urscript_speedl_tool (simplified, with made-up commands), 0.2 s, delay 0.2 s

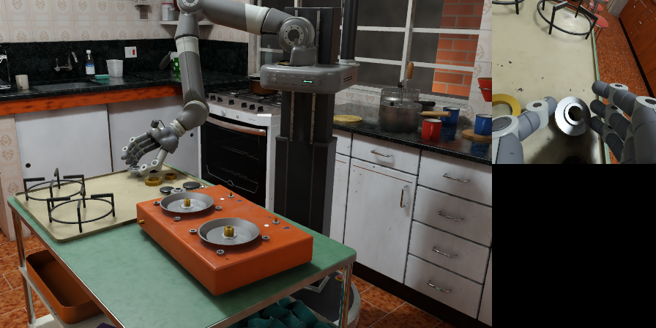R -372 498 1523, -72 60 -35, -62 -31 72, 48, tips 0 -37 176, 30 34 178, 0 34 178, -30 35 178. Base. Camera 545, 0 31 95, 100 -1 0

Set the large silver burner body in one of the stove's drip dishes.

speedl(in_tool([0.021, 0.009, -0.016, 0.00, 0.00, 0.00]), a=5)
rq_move(218)
set_thumb([0.000, 0.000, 0.000])
set_index([0.000, 0.000, 0.000])
set_middle([0.000, 0.000, 0.000])
set_ring([0.000, -0.008, 0.002])
set_base([0.000, 0.000, 0.00])
